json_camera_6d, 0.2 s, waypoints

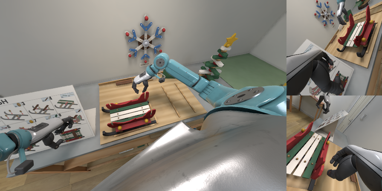R -17 -28 599, -1 68 74, -100 -3 2, 20, tips 15 29 124, 23 65 125, 6 65 125. L -328 167 411, 1 61 79, -18 78 -60, 27, tips 16 -18 107, 16 -76 108, 6 -43 74. Base. Head -35 52. Camera 594, 0 -62 -79
{"right": {"position": [-0.017, -0.028, 0.599], "rotation": [-0.036, 0.735, -0.677, -0.999, -0.030, 0.020], "gripper": 0.020, "thumb": [0.015, 0.029, 0.124], "index": [0.023, 0.065, 0.125], "middle": [0.006, 0.065, 0.125]}, "left": {"position": [-0.328, 0.167, 0.411], "rotation": [0.984, 0.137, -0.118, -0.180, 0.777, -0.604], "gripper": 0.027, "thumb": [0.016, -0.018, 0.107], "index": [0.016, -0.076, 0.108], "middle": [0.006, -0.043, 0.074]}, "base": [0.000, 0.000, 0.000], "head": [-0.607, 0.907]}

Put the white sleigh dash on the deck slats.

{"right": {"position": [-0.007, -0.053, 0.616], "rotation": [-0.201, 0.726, -0.657, -0.979, -0.167, 0.116], "gripper": 0.022, "thumb": [0.015, 0.029, 0.124], "index": [0.023, 0.065, 0.125], "middle": [0.006, 0.065, 0.125]}, "left": {"position": [-0.329, 0.167, 0.411], "rotation": [0.985, 0.133, -0.114, -0.175, 0.776, -0.606], "gripper": 0.028, "thumb": [0.016, -0.018, 0.107], "index": [0.016, -0.077, 0.108], "middle": [0.006, -0.043, 0.074]}, "base": [0.000, 0.000, 0.000], "head": [-0.607, 0.907]}
